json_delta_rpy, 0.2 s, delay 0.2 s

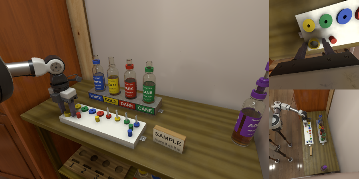R 544 210 43, 0 1 -100, 0 -100 -1, 52. Base. Camera 176 -319 457, 78 40 -48, 44 -90 -4

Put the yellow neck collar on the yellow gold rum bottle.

{"arm": {"position": {"x": 0.3, "y": -0.5, "z": 0.1}, "grip": 0.11}}
